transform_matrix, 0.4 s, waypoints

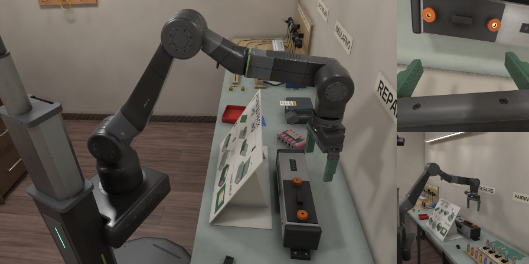R 212 -609 238, 0 0 -100, 81 58 0, 110. Base. Camera -488 -692 787, 70 45 -56, 51 -86 -6
matrix: -0.580 0.814 -0.002 0.212 0.814 0.580 0.002 -0.609 0.003 -0.001 -1.000 0.238; gripper: 0.110
base: 0.000 0.000 0.000

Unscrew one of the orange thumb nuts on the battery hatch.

matrix: -0.580 0.815 -0.003 0.212 0.815 0.580 0.002 -0.609 0.003 -0.001 -1.000 0.214
